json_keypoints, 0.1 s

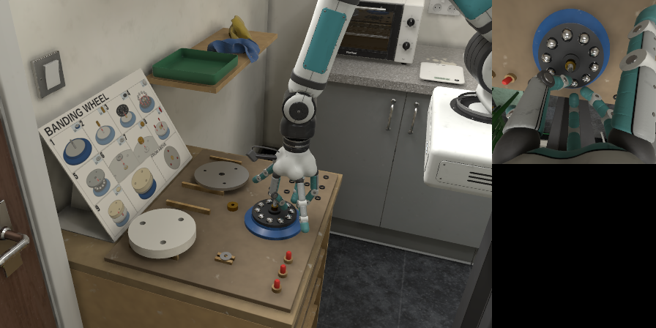R 429 87 919, 0 0 -100, -68 -74 0, 22, tips 0 -19 146, 110 -36 132, 11 16 147, -11 16 146, -110 -36 132. Base. Camera 231 990 1562, 28 -81 -51, -94 -34 2
{"arm": {"points": [429.3, 87.0, 1039.4, 443.6, 103.1, 919.4, 414.9, 71.8, 919.3], "thumb": [0.0, -19.2, 146.3], "index": [110.2, -35.6, 131.7], "middle": [11.4, 15.7, 146.7], "ring": [-11.2, 15.5, 146.5], "little": [-109.6, -35.6, 132.2]}, "base": [0.0, 0.0, 0.000]}

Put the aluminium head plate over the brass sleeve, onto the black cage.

{"arm": {"points": [429.1, 87.4, 1042.2, 443.2, 103.5, 922.2, 414.6, 72.4, 922.2], "thumb": [0.0, -18.4, 146.4], "index": [113.7, -36.6, 128.2], "middle": [11.3, 15.8, 146.7], "ring": [-10.4, 14.8, 146.6], "little": [-112.6, -36.4, 128.9]}, "base": [0.0, 0.1, 0.000]}
